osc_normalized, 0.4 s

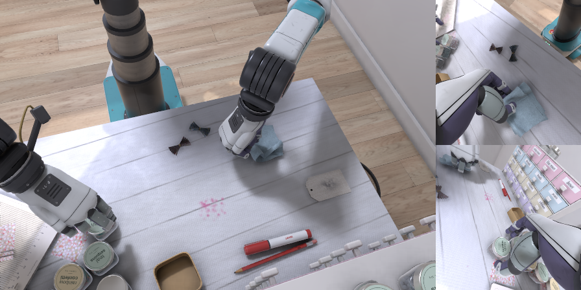R 592 -142 819, 0 0 -100, 70 71 0, 64, tips 15 8 122, 24 87 123, 6 87 123, -8 31 78, -18 32 70. L 514 198 776, 6 48 -87, -1 88 48, 11, tips 15 -36 120, 24 -61 123, 6 -62 122, -8 -29 70, -17 -31 62. Camera 823 -4 1405, -45 18 -88, 30 95 5

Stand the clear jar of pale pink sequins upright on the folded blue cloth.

[0.040, 0.044, -0.117, 0.005, -0.003, -0.007, -0.38, 0.000, 0.000, 0.000, 0.000, 0.000, 0.000, 0.000, 0.000, 0.000, 0.000, 0.000, 0.000, 0.000, 0.000, 0.000, -0.001, -0.033, 0.028, 0.000, 0.000, 0.000, 0.29, 0.000, 0.018, 0.002, 0.000, -0.029, 0.000, -0.001, -0.012, 0.003, 0.000, -0.008, 0.025, -0.001, -0.004, 0.036]
